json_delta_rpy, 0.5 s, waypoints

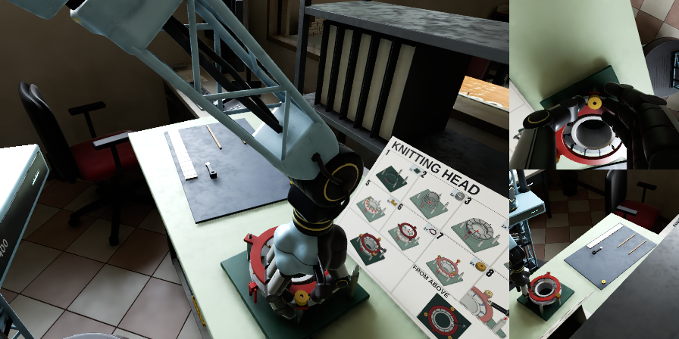R 657 -209 120, 0 0 -100, -96 27 0, 30, tips 0 -28 176, 30 26 178, 0 26 178, -30 25 178. Base. Camera 476 -516 632, 23 79 -57, 96 -28 0

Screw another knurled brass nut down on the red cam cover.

{"arm": {"position": {"x": -0.1, "y": -0.1, "z": -0.1}, "rotation": {"roll": 0.0, "pitch": 0.0, "yaw": -0.2}, "grip": 0.04, "thumb": {"thumb_x": 0.0, "thumb_y": 8.5, "thumb_z": -1.5}, "index": {"index_x": 0.0, "index_y": -5.0, "index_z": 0.0}, "middle": {"middle_x": 0.0, "middle_y": -5.9, "middle_z": -0.3}, "ring": {"ring_x": 0.0, "ring_y": -6.3, "ring_z": -0.5}}}
